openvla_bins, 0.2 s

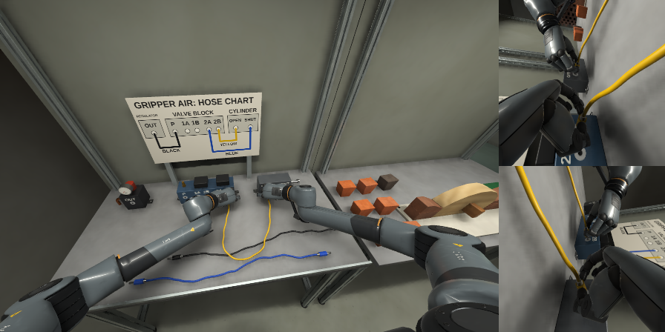R 80 129 798, -13 9 99, -98 -15 -12, 3, tips 17 31 108, 25 57 110, 6 45 63, -14 43 56. L -95 148 777, -6 11 99, -94 32 -10, 3, tips 17 -31 107, 25 -57 109, 6 -45 63, -14 -43 56. Base. Camera 651, 0 -77 -63

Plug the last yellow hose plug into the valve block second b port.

128 128 128 128 128 128 0 129 130 127 128 126 126 128 128 128 128 128 128 128 128 128 128 128 128 0 128 127 128 128 129 127 128 128 128 128 128 128 128 128 128
